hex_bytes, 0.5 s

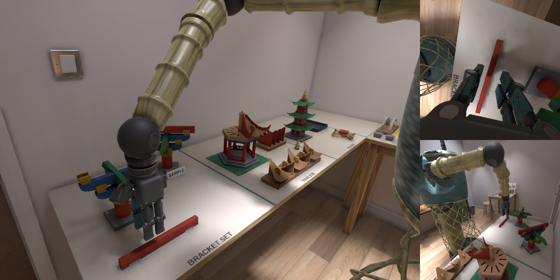R -141 413 443, 1 100 0, -67 0 74, 37. Camera 502, 1 38 92, 100 -3 0

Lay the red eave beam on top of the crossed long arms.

77581A952800800800ABD
